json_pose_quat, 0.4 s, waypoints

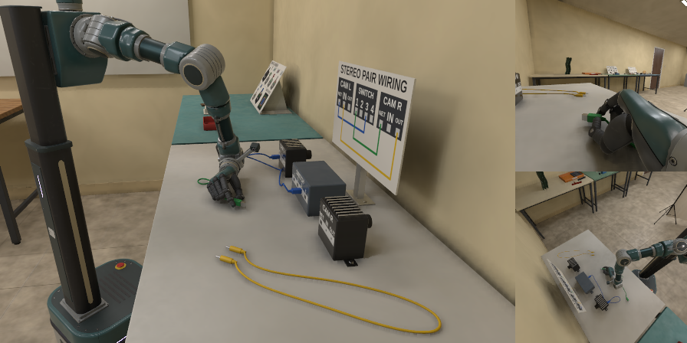R 116 -627 9, -35 -70 -62, -86 -1 50, 0, tips 28 40 105, 21 59 126, 5 40 64, -10 38 59, -21 38 54. Base. Camera -524 -1237 463, 72 59 -37, 63 -77 0
{"arm": {"position": [0.116, -0.627, 0.009], "rotation": [0.429, 0.703, -0.560, 0.090], "gripper": 0.000, "thumb": [0.028, 0.040, 0.105], "index": [0.021, 0.059, 0.126], "middle": [0.005, 0.040, 0.064], "ring": [-0.010, 0.038, 0.059], "little": [-0.021, 0.038, 0.054]}, "base": [0.000, 0.000, 0.000]}

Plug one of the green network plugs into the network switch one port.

{"arm": {"position": [0.116, -0.627, 0.004], "rotation": [0.427, 0.704, -0.560, 0.092], "thumb": [0.028, 0.041, 0.103], "index": [0.021, 0.056, 0.125], "ring": [-0.010, 0.037, 0.059], "little": [-0.020, 0.037, 0.055]}, "base": [0.000, -0.001, 0.000]}
